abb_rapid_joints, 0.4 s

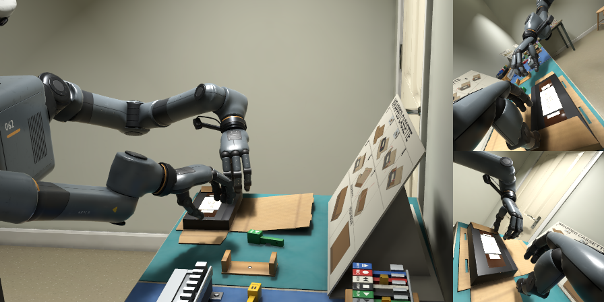R joints 67 79 -87 128 0 -20 90, 533 -40 76, 31 34 -89, 67 58 46, 40, tips 17 17 123, 26 73 124, 6 76 124, -15 78 121. L joints 36 56 -25 108 99 -68 -38, 559 130 54, 6 -22 -97, -19 95 -23, 49, tips 15 -12 122, 26 -78 125, 6 -77 124, -15 -78 121. Torso joints 567. Camera 755 -1203 560, -15 94 -30, 99 14 -5
T_ROB_R: MoveAbsJ [67.0,78.8,-87.4,128.3,-0.4,-20.3,89.8], vmax, fine, tool0;
T_ROB_R: g_MoveTo 40.2;
T_ROB_R: Set_thumb [17.3,17.4,123.4];
T_ROB_R: Set_index [25.9,72.6,124.4];
T_ROB_R: Set_middle [5.6,75.6,124.1];
T_ROB_R: Set_ring [-15.4,78.2,121.1];
T_ROB_L: MoveAbsJ [35.7,56.0,-24.7,107.7,98.8,-67.8,-38.4], vmax, fine, tool0;
T_ROB_L: g_MoveTo 49.1;
T_ROB_L: Set_thumb [15.2,-12.1,122.3];
T_ROB_L: Set_index [26.4,-78.1,125.1];
T_ROB_L: Set_middle [5.6,-77.3,124.3];
T_ROB_L: Set_ring [-15.4,-78.4,121.1];
Set_torso [566.7];

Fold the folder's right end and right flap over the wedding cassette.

T_ROB_R: MoveAbsJ [49.3,78.7,-75.5,121.7,-13.9,-9.1,90.3], vmax, fine, tool0;
T_ROB_R: g_MoveTo 45.5;
T_ROB_R: Set_thumb [16.3,15.4,123.4];
T_ROB_R: Set_index [25.9,77.6,124.3];
T_ROB_R: Set_middle [5.6,77.1,124.7];
T_ROB_R: Set_ring [-15.6,78.0,121.1];
T_ROB_L: MoveAbsJ [43.8,52.4,-30.9,101.2,100.2,-79.9,-48.0], vmax, fine, tool0;
T_ROB_L: g_MoveTo 52.7;
T_ROB_L: Set_thumb [17.6,-9.5,123.2];
T_ROB_L: Set_index [26.8,-78.5,124.9];
T_ROB_L: Set_middle [5.6,-76.9,123.8];
T_ROB_L: Set_ring [-15.8,-78.2,121.1];
